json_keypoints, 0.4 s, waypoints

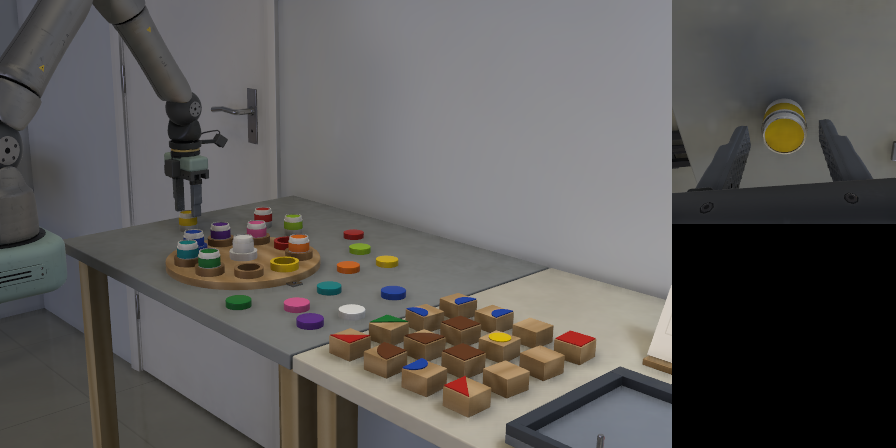R 502 116 50, 0 0 -100, 0 -100 0, 58. Camera -478 -1511 522, 63 73 -26, 75 -66 0
{"arm": {"points": [502.8, 116.6, 170.0, 502.4, 155.3, 50.0, 502.5, 77.6, 50.1]}}

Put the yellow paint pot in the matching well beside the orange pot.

{"arm": {"points": [501.2, 115.9, 151.9, 501.1, 154.8, 31.9, 501.3, 77.2, 31.8]}}
